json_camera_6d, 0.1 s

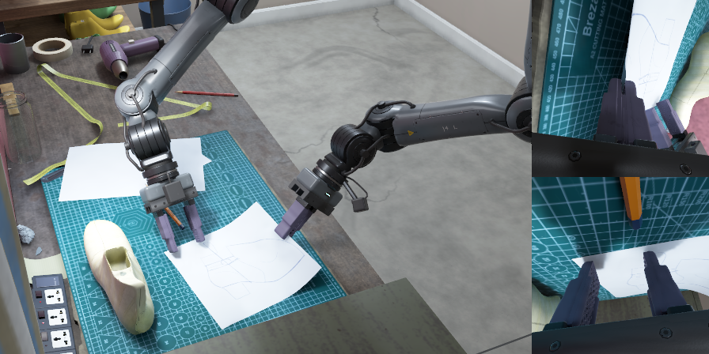R -154 123 1244, 33 94 3, 85 -31 43, 46. L 36 104 1236, -62 78 9, -57 -36 -74, 2. Base. Camera 1640, 1 -80 -60
{"right": {"position": [-0.154, 0.123, 1.244], "rotation": [-0.416, 0.119, 0.902, 0.846, -0.313, 0.432], "gripper": 0.046}, "left": {"position": [0.036, 0.104, 1.236], "rotation": [0.543, 0.509, -0.668, -0.567, -0.365, -0.739], "gripper": 0.002}, "base": [0.000, 0.000, 0.000]}

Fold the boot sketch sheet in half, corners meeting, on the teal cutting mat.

{"right": {"position": [-0.155, 0.124, 1.245], "rotation": [-0.418, 0.116, 0.901, 0.845, -0.314, 0.432], "gripper": 0.046}, "left": {"position": [0.026, 0.097, 1.223], "rotation": [0.536, 0.523, -0.663, -0.663, -0.225, -0.714], "gripper": 0.000}, "base": [0.000, 0.000, 0.000]}
